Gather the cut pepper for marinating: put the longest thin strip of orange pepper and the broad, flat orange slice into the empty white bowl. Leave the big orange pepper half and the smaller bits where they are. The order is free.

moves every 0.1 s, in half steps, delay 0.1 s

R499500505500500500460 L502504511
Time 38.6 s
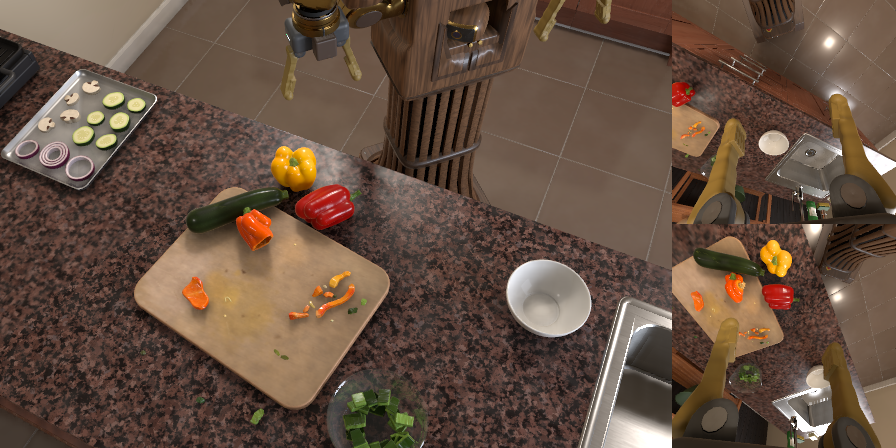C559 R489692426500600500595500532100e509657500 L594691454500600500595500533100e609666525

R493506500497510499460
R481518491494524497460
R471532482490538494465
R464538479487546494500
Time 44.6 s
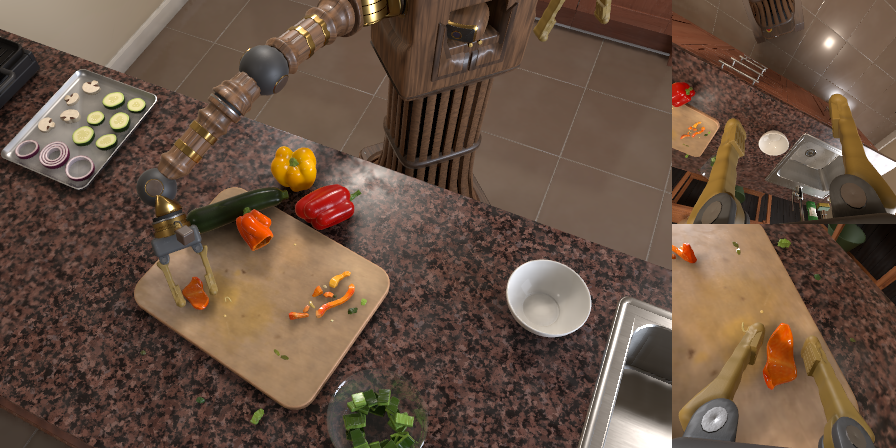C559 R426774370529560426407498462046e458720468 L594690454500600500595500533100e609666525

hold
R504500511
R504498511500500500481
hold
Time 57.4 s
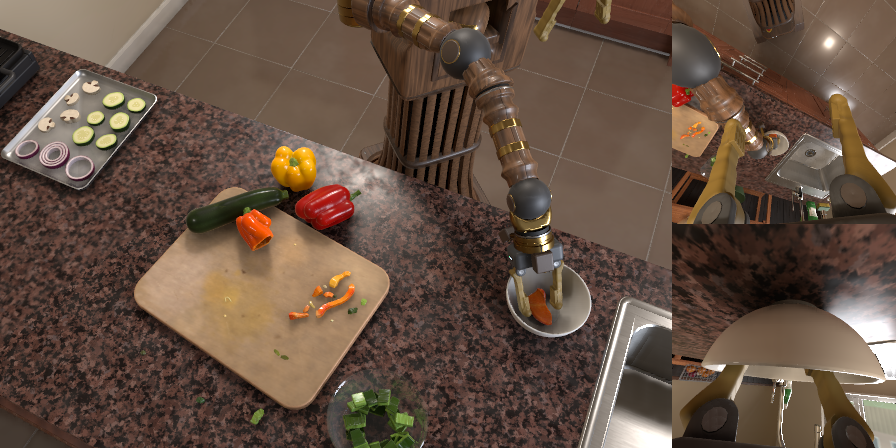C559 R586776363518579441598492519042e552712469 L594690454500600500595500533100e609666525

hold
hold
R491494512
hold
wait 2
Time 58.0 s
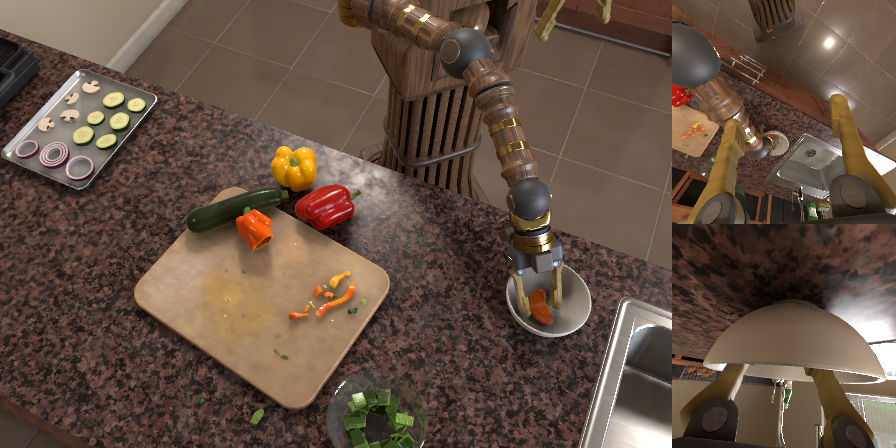C559 R586776363518579441598492519042e552712469 L594691454500600500595500533100e609666525

R492462514
R489428513500500500503
R472398516502504499500
R448396519506510499500
R414422523511520498500
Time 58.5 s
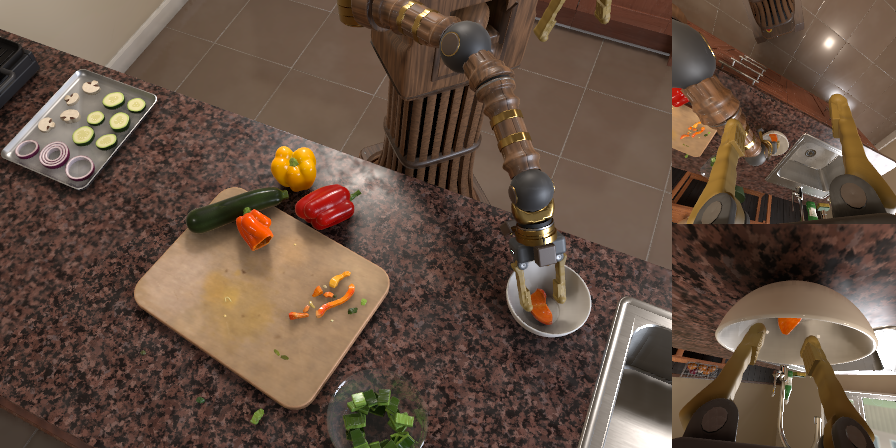C559 R585765363517579441598492519045e551704471 L594690454500600501595500533100e609666525

R385456526515528498500
R367482527517534497500
R360494527517536497500
R359498528515536498500
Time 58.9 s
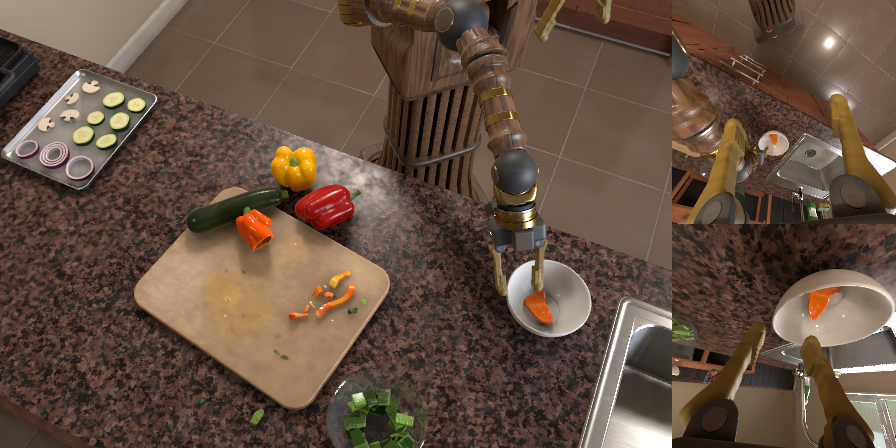C559 R568758366510583446599491503045e547695473 L594691454500600501595500533100e609666525

R357502526516538500500
R357502526514538501500
R357502526514538501500
R357502526513538502500
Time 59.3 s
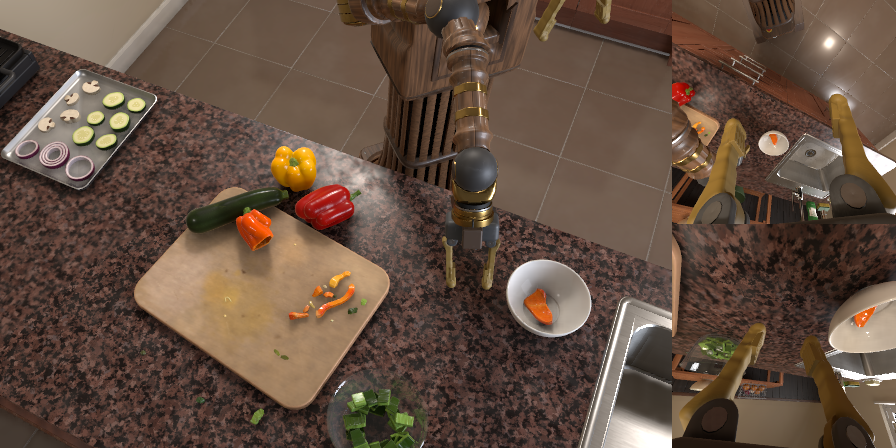C559 R545758369499588452598491482045e542690473 L594691454500600501595500533100e609666525

R357502526511540503500
R357504526510540506500
R359508525510540506500
R366514526508538505500
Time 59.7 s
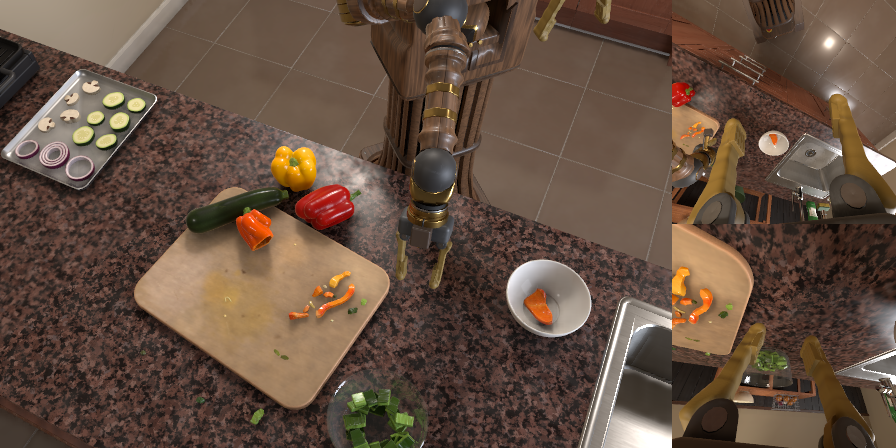C559 R523759372488590459592494461045e537689471 L594691454500600500595500533100e609666525

R374518523506536506500
R394520521505530504500
R415518518503524505500e478554459
R445512514502516503500
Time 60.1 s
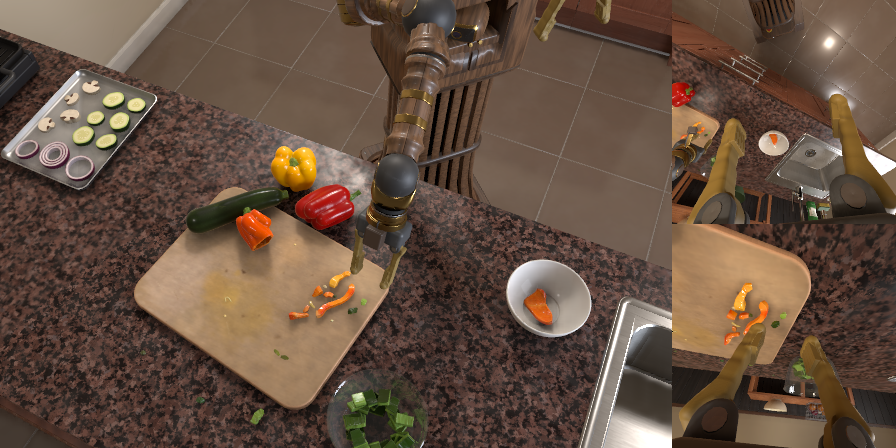C559 R504762374479591465583498445045e532690468 L594690454500600500595500533100e609666525

hold
hold
R496498505
hold
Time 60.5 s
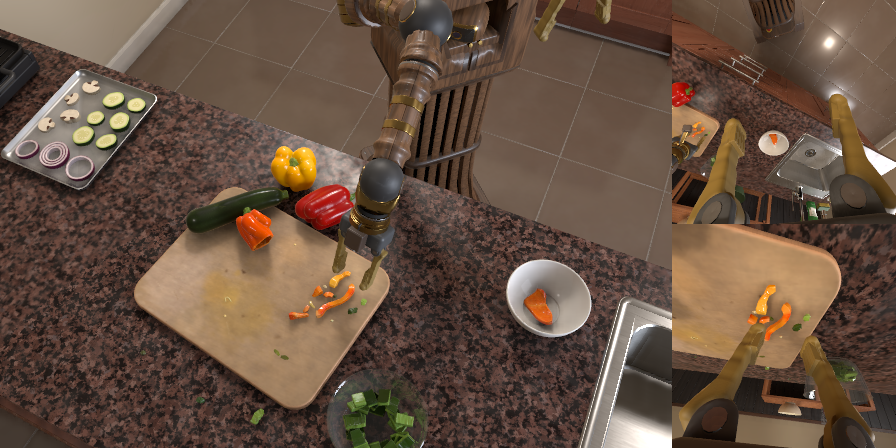C559 R499763375476591467580500440045e532691467 L594690454500600500595500533100e609666525

hold
R499498505
R498500504500500500474
R491514496500498500500
R485530486
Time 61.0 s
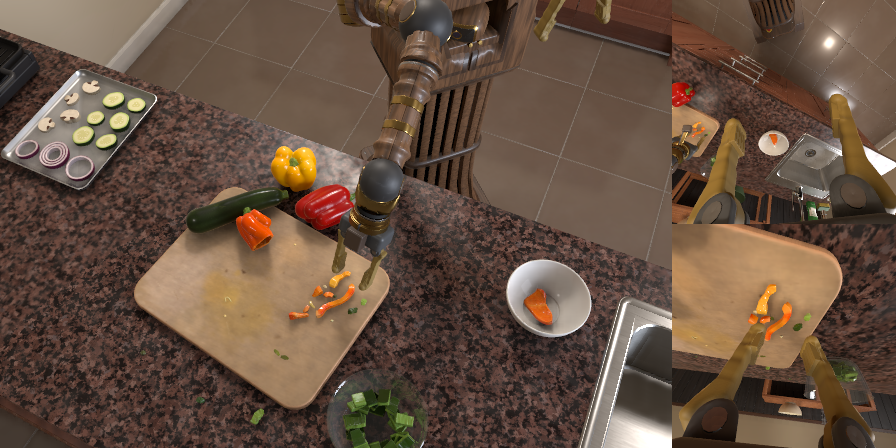C559 R499764375476591467580500440033e532692467 L594690454500600500595500533100e609666525

R484546484500496500500
R486550485
R491546493
R496540500
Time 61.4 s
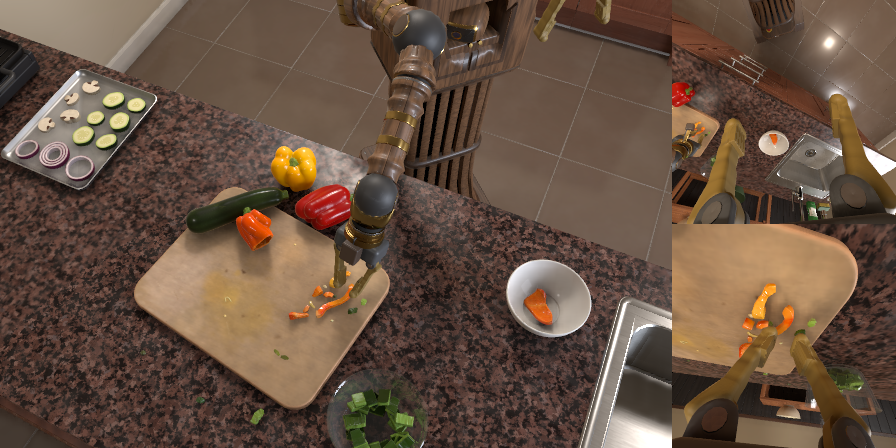C559 R497771372476591467581500442019e529697463 L594691454500600500595500533100e609666525

R498534504
R499526505
R499514505
R499506505
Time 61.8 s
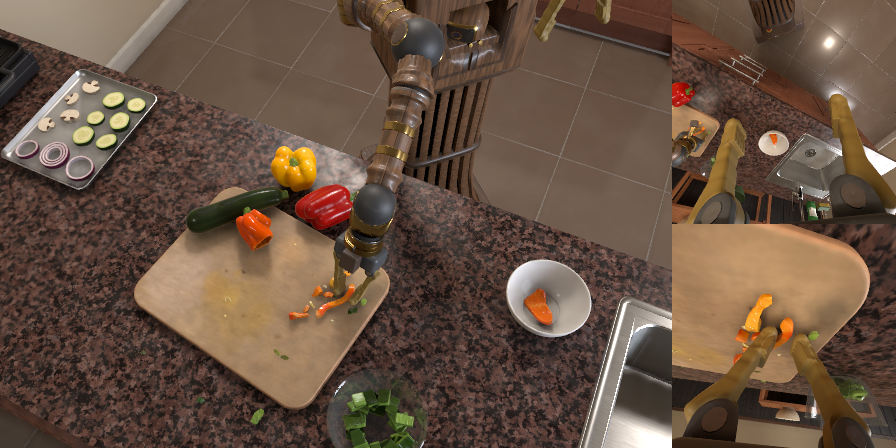C559 R496776371476591467581500442019e529699462 L594690454500600500595500533100e609666525

hold
R499500505499498498490
R499498505
hold
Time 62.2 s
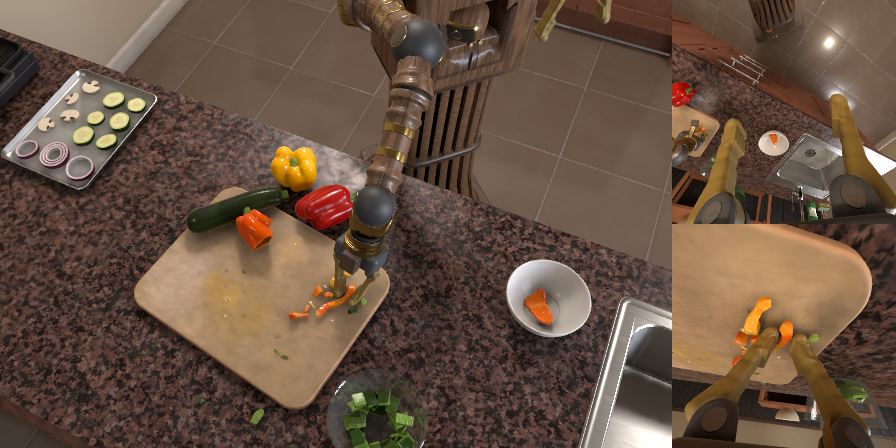C559 R496777371477591467582500442010e529699462 L594690454500600500595500533100e609666525

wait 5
R500498504
hold
hold
hold
R501474506
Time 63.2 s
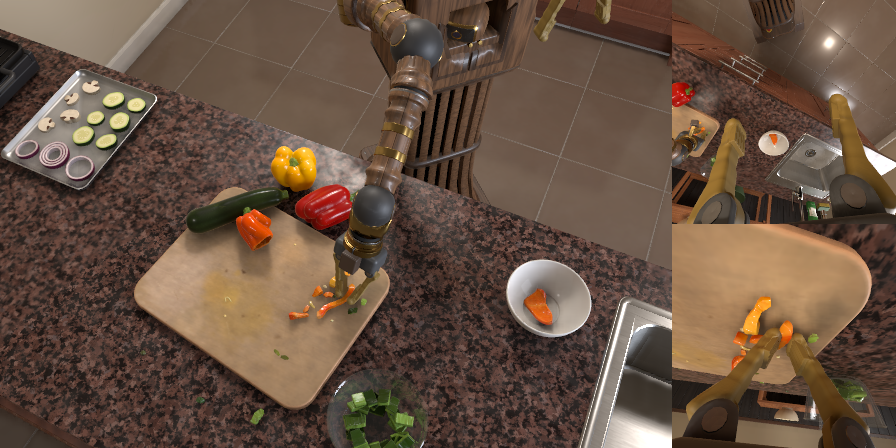C559 R497777371477591467582500442009e528699462 L594690454500600500595500533100e609666525

R508448505
R528420504500492500500
R554406505499484498500
R585414506501474497500
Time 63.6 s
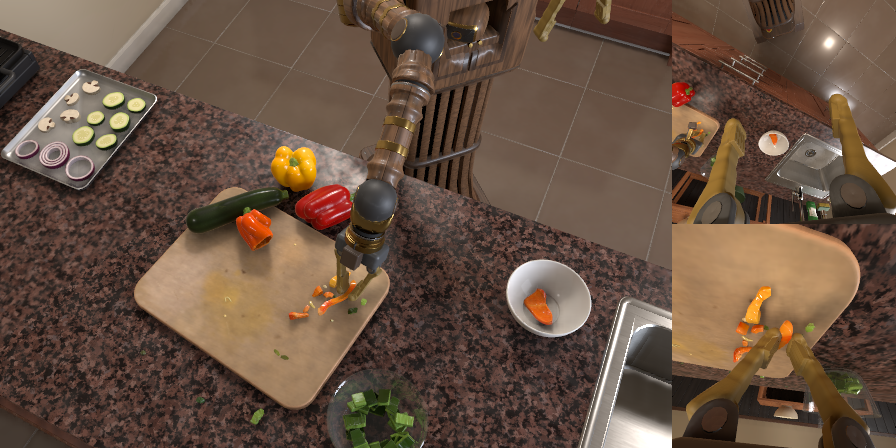C559 R499769371478591466583500444009e529695465 L594690454500600501595500533100e609666525

R610428505501468497500
R626448505501464497500
R635466504498460497500
R639482506498460497500
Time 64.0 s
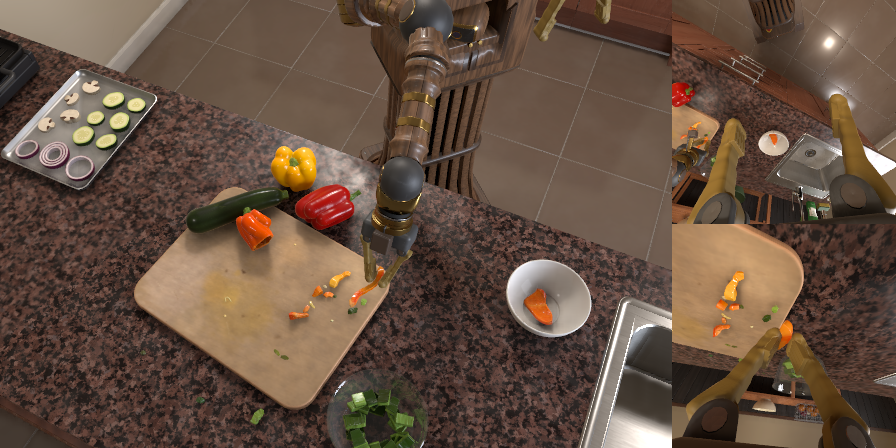C559 R516758371485592463591499459009e535690469 L594690454500600501595500533100e609666525

R640490505496460498500e534542491
R642494504496460498500e534550487
R642498504495460499500e532556483
R643498506494460497500e527558479
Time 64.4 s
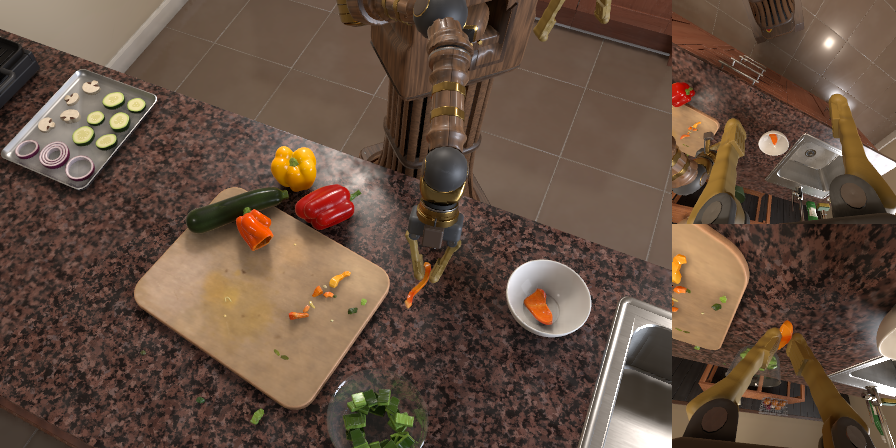C559 R538757371494591459598497480009e541691472 L594691454500600501595500533100e609666525

R641498507494460497500
R640500508492460498500
R640506508492460498500
R632510508490462499500
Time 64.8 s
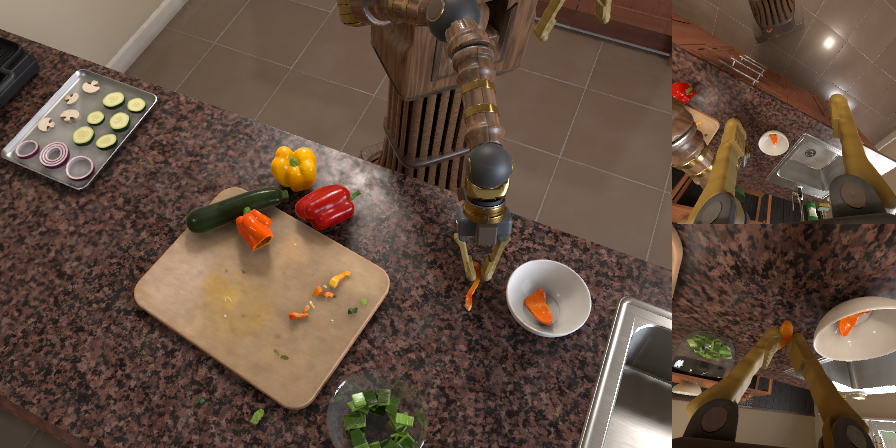C559 R561757371504590456600497501009e547695473 L594690454500600500595500533100e609666525

R622514509490466499500
R600516513491470501500
R581514515493476500500
R550510514
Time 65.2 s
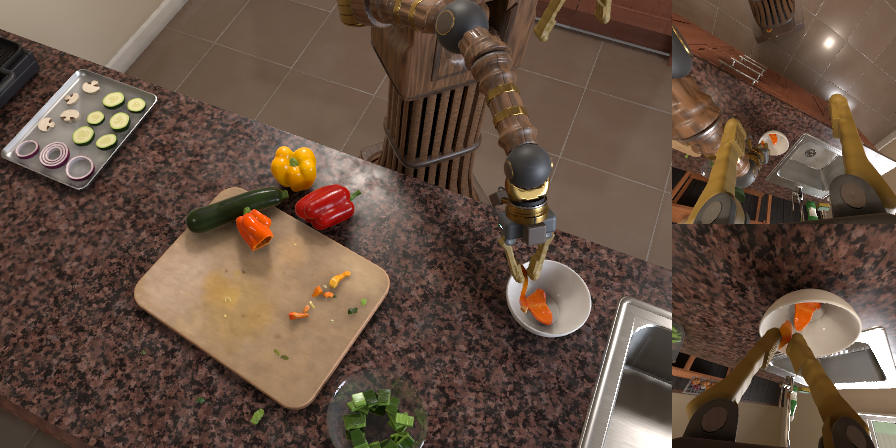C559 R580759371511588453598498520009e551701472 L594690454500600500595500533100e609666525

R524504514497492499500
hold
R496498514499498498500
hold
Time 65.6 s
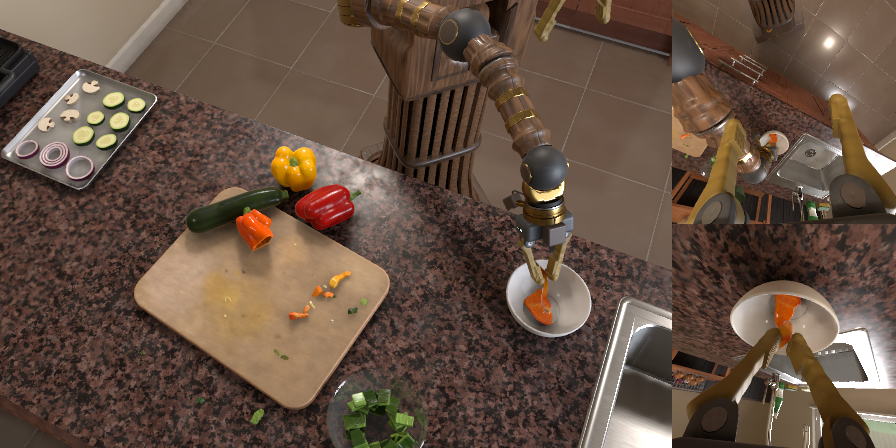C559 R586760371513587453597499525009e551703472 L594690454500600500595500533100e609666525

hold
hold
hold
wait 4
R492522514
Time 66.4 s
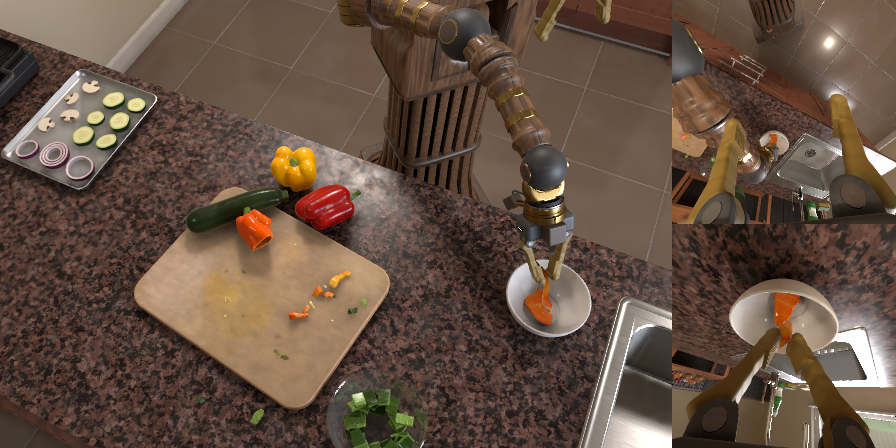C559 R586760371514587453597498525009e551703472 L594690454500600500595500533100e609666525

R492544514
R494560513
R495558512
R495548512
